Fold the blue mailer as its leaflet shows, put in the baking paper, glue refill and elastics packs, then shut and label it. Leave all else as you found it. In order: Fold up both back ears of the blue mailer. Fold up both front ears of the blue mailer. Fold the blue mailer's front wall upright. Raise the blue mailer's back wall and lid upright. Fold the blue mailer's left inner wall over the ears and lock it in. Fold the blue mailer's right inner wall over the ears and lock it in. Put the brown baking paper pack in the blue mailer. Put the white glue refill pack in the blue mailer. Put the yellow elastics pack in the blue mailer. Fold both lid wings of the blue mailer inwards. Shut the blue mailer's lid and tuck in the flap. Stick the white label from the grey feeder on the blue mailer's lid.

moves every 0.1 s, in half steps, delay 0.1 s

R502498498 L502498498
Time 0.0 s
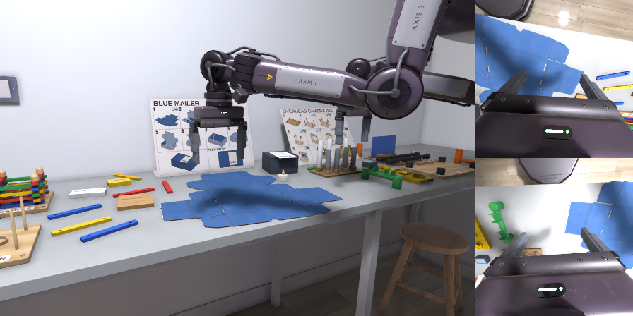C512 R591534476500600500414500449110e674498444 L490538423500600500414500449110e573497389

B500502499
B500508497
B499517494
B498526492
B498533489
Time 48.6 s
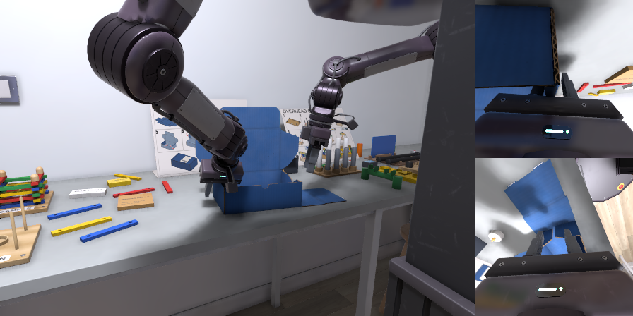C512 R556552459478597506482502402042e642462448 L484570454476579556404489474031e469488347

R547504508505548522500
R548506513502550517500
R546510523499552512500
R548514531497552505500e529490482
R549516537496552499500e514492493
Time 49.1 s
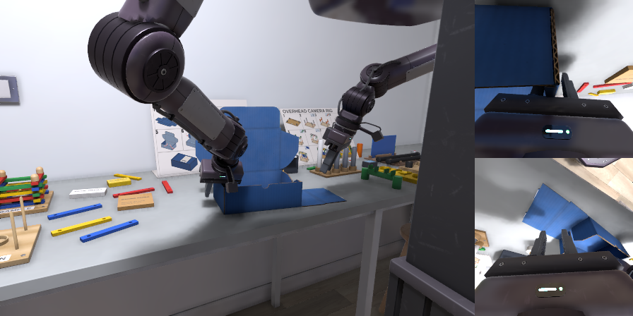C512 R569554463472594521438499422031e658459438 L484570454476579556404489474031e469488347

R548516541495552495500
R549518539493552494500
R549520539493552494500
R546524535493550494500
R538530531493542494500
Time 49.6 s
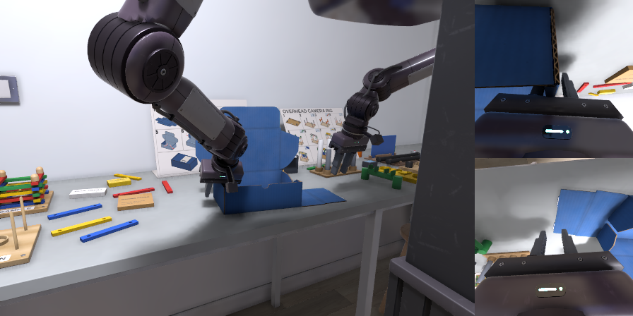C512 R583559474488596526408499461031e658461437 L484570454476579556404489474031e469488347

R524542520497526497500
R508548510498512500500
R503534503
R500512502
hold
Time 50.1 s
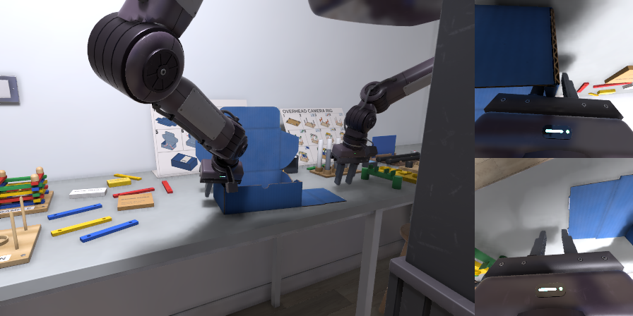C512 R586568476493597525404500473031e656464436 L484570454476579556404489474031e469488347

hold
hold
R497514505500498498500
R496526507
R497528505500498500500
R498524502
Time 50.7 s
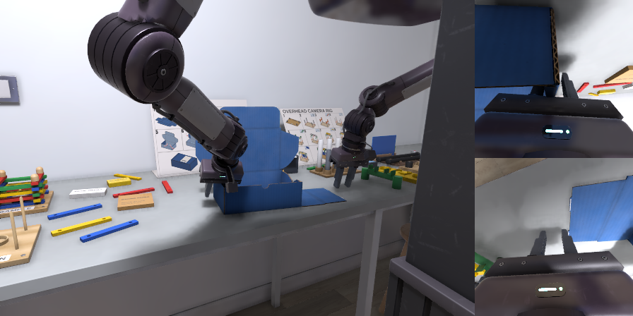C512 R586572477493597525404500472031e654466436 L484570454476579556404489474031e469488347

R498520502
R496516501
R490512500
R488506499
R484506497500500500500e490502506
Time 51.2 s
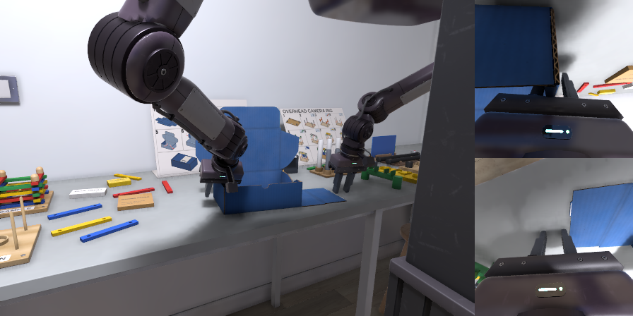C512 R585575476493597525404501472029e652468436 L484570454476579556404489474031e469488347

R482506496
R482506498
R484504498
R488500499
R492492500
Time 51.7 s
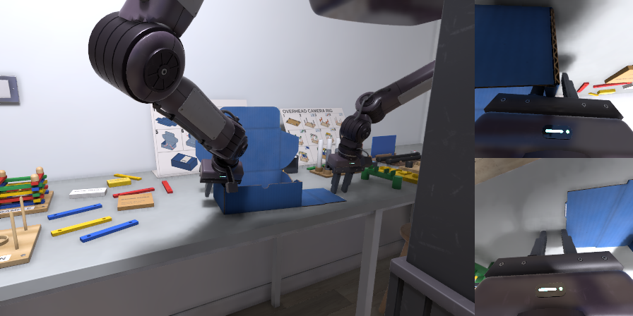C512 R583575476494597525404501472029e651468437 L484570454476579556404489474031e469488347

R490484500
R490480500
R488476499
R486474499
R482474498
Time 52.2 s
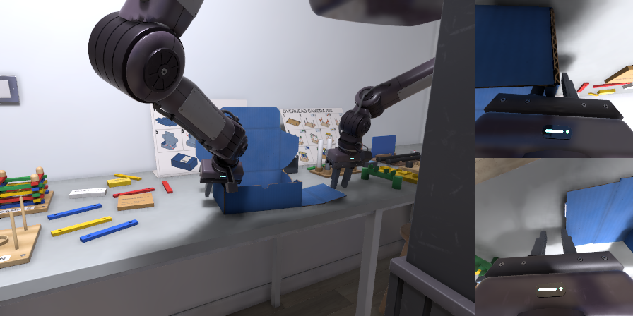C512 R583569476494597525404501472029e652467437 L484570454476579556404489474031e469488347

R478474497
R476474497
R474474496
R473478494499500506500
R471480494498500510500
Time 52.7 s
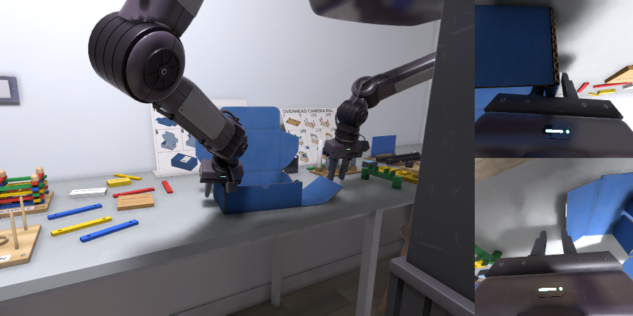C512 R579562474493597525404500472029e652466438 L484570454476579556404489474031e469488347

R473486494495500515500
R473490494494498519500
R473494494493498521500
R473498494493500521500
R475504494494500525500
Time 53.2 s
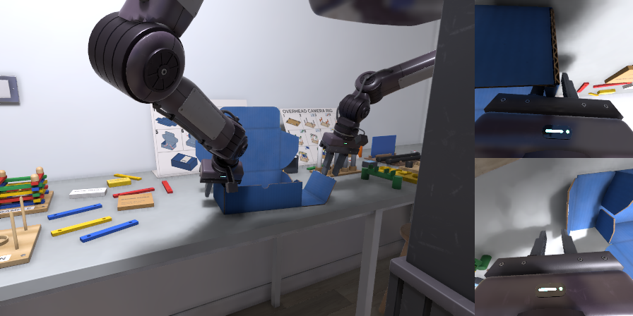C512 R572559473477595520405483472030e655465436 L484570454476579556404489474031e469488347

R475508494496500528500e517494489
R479516495496502526500
R480522498499502524500
R486530499500502520500
R490536500498502518500
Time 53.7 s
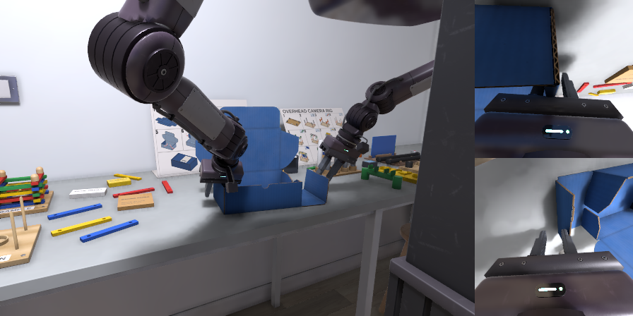C512 R567564471456588519412461474030e658465433 L484570454476579556404489474031e469488347

R490540500496500518500
R490536498497500516500
R486510497497500512500
R480482496496500507500
R475468494497500505500
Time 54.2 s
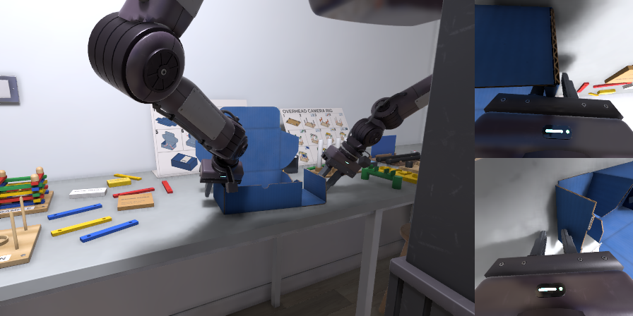C512 R565568470445582517417449476030e658468431 L484570454476579556404489474031e469488347

R471466494499500504500
R463466492
R457468490
R456474488
R456480488
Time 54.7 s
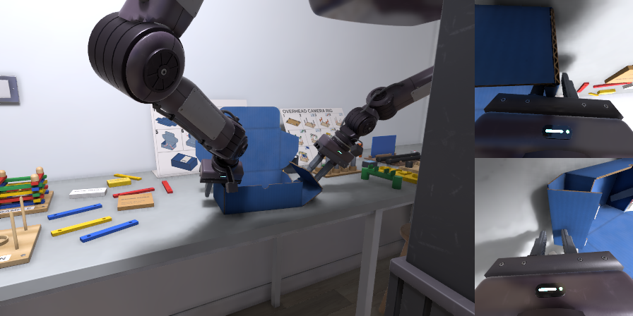C512 R556559468443581517418447476030e657468431 L484570454476579556404489474031e469488347

R456486488501500496500e479508514
R456490488504500493500
R459494489508502490500
R463498490511504488500
R467504491514504485500
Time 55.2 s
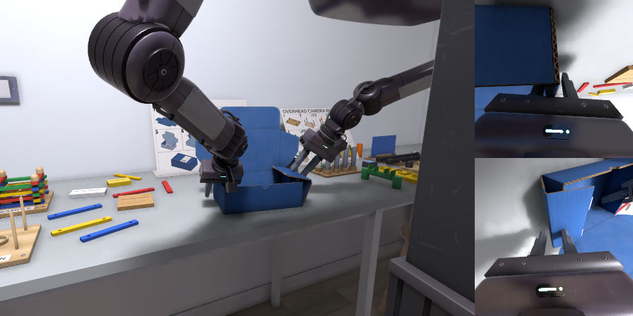C512 R545556465448583523415454475031e651472433 L484570454476579556404489474031e469488347

R473510494516504481500
R480512498517504479500
R485514503517506479500
R486516509521506478500
R485518511524504477500
